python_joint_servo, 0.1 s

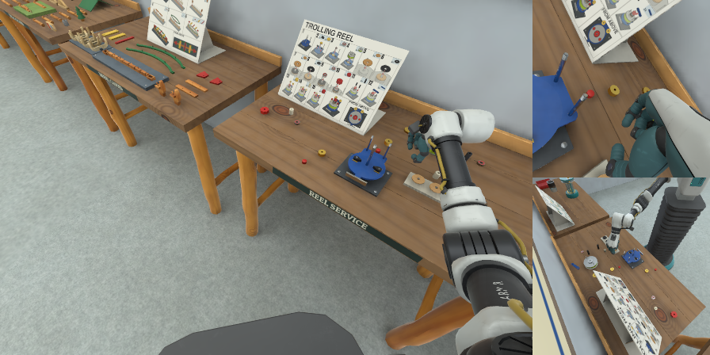R joints 33 40 67 34 -66 0, 550 -562 923, 0 0 -100, 97 -26 0, 14, tips 17 26 107, 17 67 108, 7 44 74, -10 40 66, -21 39 60. Torso joints 385. Base. Camera 75 -18 1483, 63 -11 -77, -18 -98 0
arm.servo_j([0.571, 0.691, 1.163, 0.588, -1.146, 0.003])
arm.gripper.move(0.014)
arm.move_thumb(0.017, 0.026, 0.107)
arm.move_index(0.017, 0.067, 0.108)
arm.move_middle(0.007, 0.044, 0.074)
arm.move_ring(-0.010, 0.040, 0.066)
arm.move_little(-0.021, 0.039, 0.060)
torso.move(0.385)
base.move(0.000, 0.000, 0.000)

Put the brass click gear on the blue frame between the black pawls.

arm.servo_j([0.582, 0.687, 1.142, 0.588, -1.140, -0.009])
arm.move_index(0.017, 0.068, 0.108)
arm.move_little(-0.021, 0.039, 0.059)
base.move(0.013, -0.009, 0.000)
